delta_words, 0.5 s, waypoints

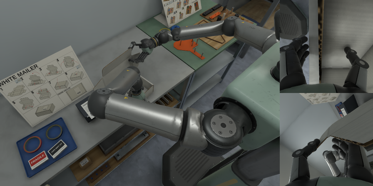R -61 716 727, -81 6 -59, 36 84 -41, 33, tips 0 -27 145, 23 26 147, 0 24 147, -23 24 146. L -28 946 563, 3 99 12, -74 -6 67, 101, tips 0 61 145, 23 -58 147, 0 -58 147, -23 -58 147. Base. Camera 961, -1 83 56, 100 2 0

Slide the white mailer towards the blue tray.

R left 18 down 19 away 4 tipaway 38 cw 8 tipleft 20 close 11t500507498i500496499m500496499r500497500 L right 1 down 15 near 3 tipnear 3 cw 1 tipright 3 close 14t500494502i500500500m500500500r500500500 B500500500
